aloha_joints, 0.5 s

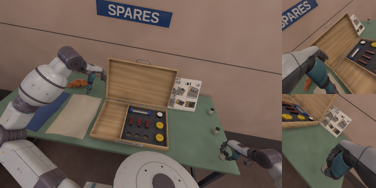R joints 99 111 -62 127 97 -49 2, 518 -521 119, 0 0 -100, 96 27 0, 24, tips 21 34 154, 30 78 155, 6 79 154. L joints 134 69 -57 105 92 -92 18, 681 378 381, 1 0 -100, -94 33 -1, 119, tips 21 14 152, 30 -130 154, 6 -130 154. Torso joints 277. Base. Camera 62 102 928, 74 0 -67, 11 -98 13
[2.333, 1.198, -1.000, 1.837, 1.599, -1.602, 0.318, 1.00, 0.021, 0.014, 0.152, 0.030, -0.130, 0.154, 0.006, -0.130, 0.154, 1.728, 1.943, -1.083, 2.208, 1.701, -0.854, 0.040, 0.20, 0.021, 0.034, 0.154, 0.030, 0.078, 0.155, 0.006, 0.079, 0.154, 0.277, 0.000, 0.000, 0.000]

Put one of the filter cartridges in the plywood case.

[2.335, 1.197, -0.999, 1.836, 1.600, -1.603, 0.319, 1.00, 0.022, 0.014, 0.152, 0.030, -0.130, 0.154, 0.006, -0.130, 0.154, 1.717, 1.806, -0.963, 2.318, 1.538, -0.970, 0.336, 0.08, 0.023, 0.047, 0.151, 0.029, 0.070, 0.153, 0.006, 0.075, 0.153, 0.276, 0.000, 0.000, 0.000]
